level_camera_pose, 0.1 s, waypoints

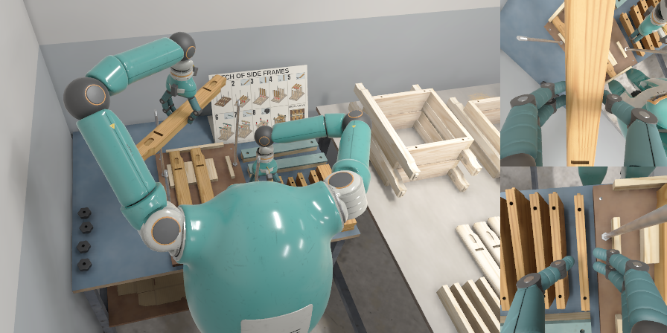R 135 1253 941, 7 95 -30, -97 0 -24, 27, tips 0 -22 145, 12 22 147, -12 22 147. L -144 886 940, -5 100 -3, 89 4 -45, 43, tips 0 30 145, 12 -30 147, -12 -30 146. Base. Camera 1360, 5 76 65, 100 -7 0
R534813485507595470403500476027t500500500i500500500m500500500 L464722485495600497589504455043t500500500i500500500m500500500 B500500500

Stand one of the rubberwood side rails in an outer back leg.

Ri500500499m500500499 L474737488496600499596503474028t500476492i500518495m500518495
